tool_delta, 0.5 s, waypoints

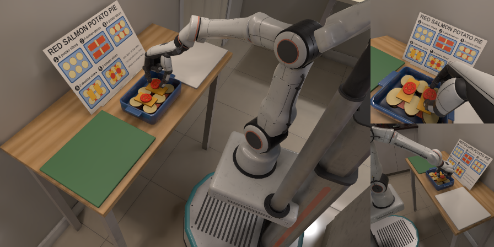R -99 824 900, -13 97 -22, -87 -1 49, 22, tips 21 36 177, 22 96 179, 9 62 99, -14 58 89, -30 56 80. Base. Camera 909, 2 77 63, 100 -3 0

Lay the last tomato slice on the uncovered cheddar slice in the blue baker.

R499498513501501500507t500494500i499507500m500499505r499500503l500500502 B500500500
